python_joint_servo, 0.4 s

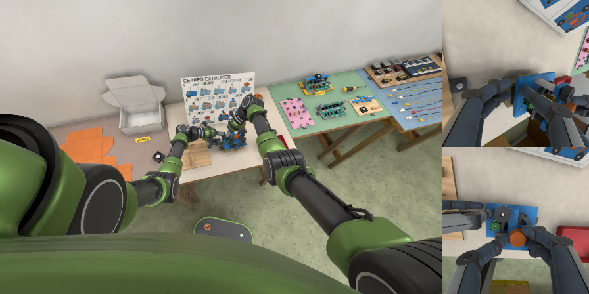R joints -22 38 41 36 -90 71, 590 46 115, 2 -3 -100, 60 -80 4, 18, tips 0 -16 144, 12 18 146, -12 19 146. L joints 10 13 55 82 -69 71, 581 125 57, 26 -52 -81, 36 -73 58, 14, tips 0 17 146, 12 -14 147, -12 -14 147. Torso joints 829. Base. Head 13 63. Camera 94 15 964, 44 10 -89, 22 -98 0
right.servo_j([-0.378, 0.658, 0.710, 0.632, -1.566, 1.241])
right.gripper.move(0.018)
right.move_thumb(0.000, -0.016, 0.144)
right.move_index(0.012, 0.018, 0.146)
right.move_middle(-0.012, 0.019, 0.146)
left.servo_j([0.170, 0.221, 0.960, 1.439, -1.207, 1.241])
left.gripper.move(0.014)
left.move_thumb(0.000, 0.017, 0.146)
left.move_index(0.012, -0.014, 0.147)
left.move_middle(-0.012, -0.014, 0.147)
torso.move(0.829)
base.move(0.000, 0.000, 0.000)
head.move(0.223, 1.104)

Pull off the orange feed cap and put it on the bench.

right.servo_j([-0.377, 0.637, 0.783, 0.635, -1.608, 1.270])
right.gripper.move(0.003)
right.move_thumb(0.000, 0.011, 0.130)
right.move_index(0.012, -0.005, 0.135)
right.move_middle(-0.012, -0.006, 0.135)
left.servo_j([0.165, 0.224, 0.945, 1.434, -1.197, 1.234])
left.gripper.move(0.012)
left.move_thumb(0.000, 0.014, 0.145)
left.move_index(0.012, -0.015, 0.147)
left.move_middle(-0.012, -0.015, 0.147)
